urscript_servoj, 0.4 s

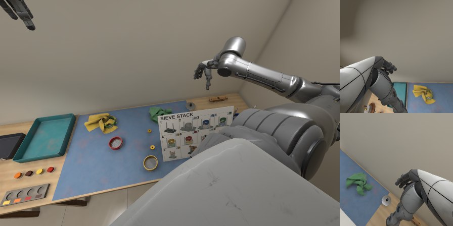R joints -35 70 32 133 57 -70 48, 398 -567 345, -1 10 -99, 93 -37 -5, 91, tips 10 -3 134, 25 105 135, 7 104 135, -11 105 131. L joints 106 29 -61 83 71 -98 73, 692 -61 670, 0 0 -100, -100 0 0, 104, tips 9 10 133, 25 -112 135, 6 -113 135, -11 -113 131. Torso joints 891. Base. Head -43 52. Camera 109 -56 783, 45 -43 -79, -69 -73 0
servoj([-0.6074, 1.2275, 0.5610, 2.3299, 1.0027, -1.2296, 0.8436]) # right
rq_move(31) # right
set_thumb([0.010, -0.003, 0.134]) # right
set_index([0.025, 0.105, 0.135]) # right
set_middle([0.007, 0.104, 0.135]) # right
set_ring([-0.011, 0.105, 0.131]) # right
servoj([1.8571, 0.5121, -1.0672, 1.4558, 1.2395, -1.7017, 1.2808]) # left
rq_move(0) # left
set_thumb([0.009, 0.010, 0.133]) # left
set_index([0.025, -0.112, 0.135]) # left
set_middle([0.006, -0.113, 0.135]) # left
set_ring([-0.011, -0.113, 0.131]) # left
set_torso([0.891])
set_base([0.000, 0.000, 0.0000])
set_head([-0.7577, 0.9002])

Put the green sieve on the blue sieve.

servoj([-0.2643, 1.4296, 0.2044, 2.3837, 0.9348, -1.3020, 1.2156]) # right
rq_move(32) # right
set_middle([0.007, 0.105, 0.135]) # right
servoj([1.8571, 0.5128, -1.0663, 1.4574, 1.2404, -1.7024, 1.2817]) # left
set_base([0.000, 0.000, -0.0003])
